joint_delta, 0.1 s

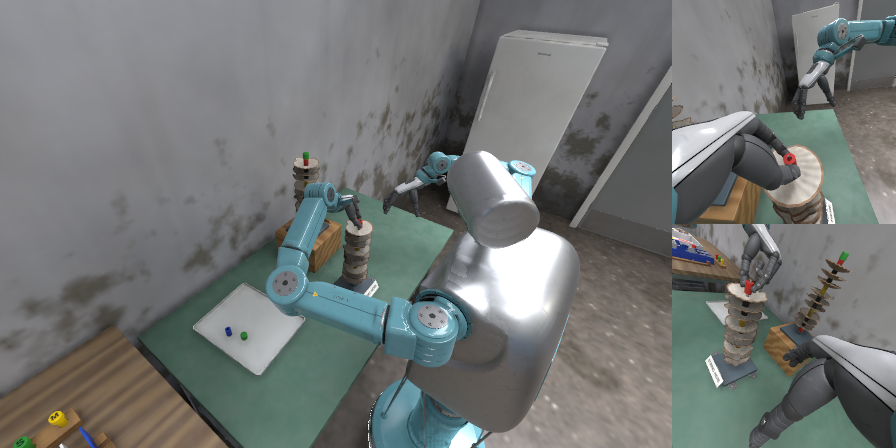R joints 110 81 -92 122 106 -57 11, 431 -254 266, -17 25 -95, 83 55 0, 96, tips 15 -13 123, 24 106 124, 7 106 125. L joints 94 25 -68 94 104 -66 19, 467 -33 320, -41 -29 -87, -56 83 -2, 4, tips 17 -33 124, 16 -60 125, 6 -45 63. Torso joints 248. Base. Camera 5 625 930, 51 -60 -61, -74 -67 4

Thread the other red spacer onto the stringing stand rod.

Rt500500500i500500500m500500500 L493501498503495505498499t500501500i500499500m500500500
